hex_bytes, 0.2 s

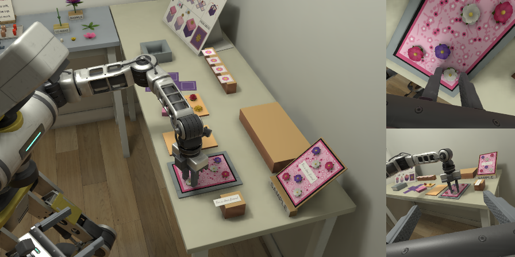R -250 749 533, 66 7 75, 75 2 -66, 110. L -7 899 817, 0 100 0, 65 0 -76, 30. Base. Camera 929, 0 65 76, 100 0 0

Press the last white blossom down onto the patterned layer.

8008008008008008000008008757B6800800800B9B800800800
